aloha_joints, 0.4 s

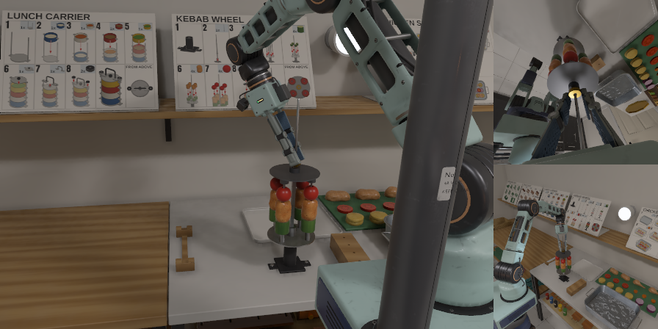R joints -26 37 -9 78 -12 89 144, 492 81 310, -29 -40 -87, 82 -57 -1, 26. Torso joints 422. Base. Camera -401 375 603, 93 -18 -32, -19 -98 1
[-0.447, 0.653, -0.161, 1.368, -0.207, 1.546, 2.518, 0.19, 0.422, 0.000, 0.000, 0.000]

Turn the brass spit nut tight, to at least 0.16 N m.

[-0.412, 0.707, -0.206, 1.280, -0.087, 1.628, 2.695, 0.00, 0.422, 0.000, 0.000, 0.000]
